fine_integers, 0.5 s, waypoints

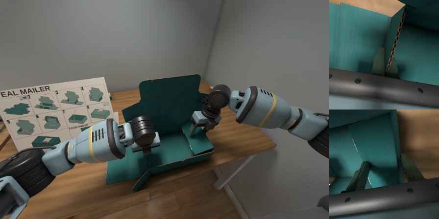R 502 -207 876, -2 22 -98, 14 -96 -22, 63. L 488 30 817, 22 3 -97, 13 -99 0, 2. Base. Head -8 42. Camera 190 -12 1326, 74 -10 -67, -14 -99 0
50246,-20667,87611,-29107,-2144,100,6265,48776,3031,81694,-31004,-2045,-3556,223,0,0,0,-1385,7328

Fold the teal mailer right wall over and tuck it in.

51545,-21512,83321,-31010,-2250,-3670,3129,48826,3222,80012,-31015,-1986,-3371,0,0,2,1,-1404,7327
